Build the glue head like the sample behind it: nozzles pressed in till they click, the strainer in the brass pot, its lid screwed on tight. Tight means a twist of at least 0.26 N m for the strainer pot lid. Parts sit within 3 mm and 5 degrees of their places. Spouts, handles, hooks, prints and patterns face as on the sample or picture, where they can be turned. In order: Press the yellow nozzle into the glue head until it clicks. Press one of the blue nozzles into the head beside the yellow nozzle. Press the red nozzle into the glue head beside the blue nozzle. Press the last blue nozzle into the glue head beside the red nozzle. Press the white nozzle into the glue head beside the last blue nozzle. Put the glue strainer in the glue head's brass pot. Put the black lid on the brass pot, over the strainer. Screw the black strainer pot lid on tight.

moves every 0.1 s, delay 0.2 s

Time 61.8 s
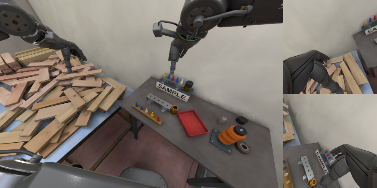C547 R528546331500600500519500598081t513490603i518589604m504590605r489577603l477583589e585494262 L431551344500600500481500402081t513510603i518411604m503410605r489410602l476412586e380520263

Rr501490469l502481462
hold
Rl500501493
Rr500500498
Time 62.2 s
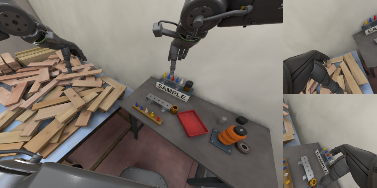C547 R528546331500600500519500598081t513490603i520589604m505590605r491534559l482532554e585494262 L431551344500600500481500402081t513510603i518411604m503410605r489410602l476412586e380520263

R498501497499500503500
R492504494496501510500
R482507489492503519500e509509505
R472509483487506530500e513513506
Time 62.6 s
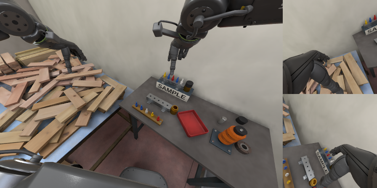C547 R528546331498600499519501598081t513489603i520589604m505590605r491533556l482533551e585494262 L431551344500600500481500402081t513510603i518411604m503410605r489410602l476412586e380520263

R463506478482509541500e518517507
R456498474476513551500e524523508
R453486472469518560500e528529509
R455470474461524567500e532535508
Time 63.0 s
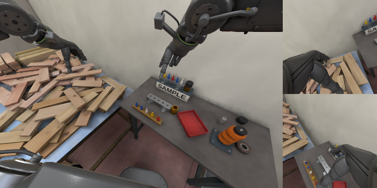C547 R516548325463592486521523595081t513489603i520589604m505590605r491533556l482533551e589497263 L431551344500600500481500402081t513510603i518411604m503410605r489410602l476412586e380520263

R463452482452529573500e534541506
R479436494443533577500e536546503
R502427511435536579500e537549499
R529427529427538580500
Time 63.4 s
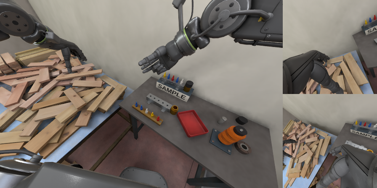C547 R499536317407530477507573568081t513489603i520589604m505590605r491533556l482533551e598507266 L431551344500600500481500402081t513510603i518411604m503410605r489410602l476412586e380520263

R557439545420539580500
R581460556414538580500
R598489560411536580500
R607520555411534579500
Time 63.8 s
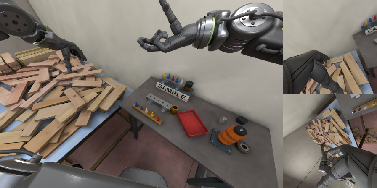C547 R509511329424445534444582506081t513489603i520589604m505590605r491533556l482533551e610523264 L431551344500600500481500402081t513510603i518411604m503410605r489410602l476412586e380520263

R607550543412532576500e526546468
R599572525414530573500e523541464
R587586505417529568500e518535464
R575594485422531561500e515528462
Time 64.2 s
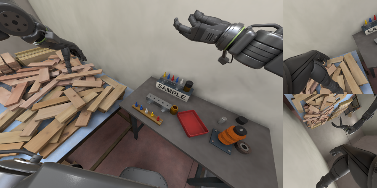C547 R545518349494481598400498494081t513489603i520589604m505590605r491533556l482533551e620538255 L431551344500600500481500402081t513510603i518411604m503410605r489410602l476412586e379520263

R566598468427533548500
R557596454432533535500
R546587443438529525500
R535573439445525519500
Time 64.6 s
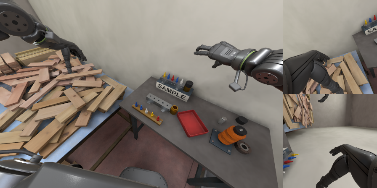C547 R571552344511567574428454552081t513489603i520589604m505590605r491533556l482533551e625549242 L431551344500600500481500402081t513510603i518411604m503410605r489410602l476412586e379520263

R525556441454520515500
R517541448463516511500
R511527460473511507500
R506516473482507504500
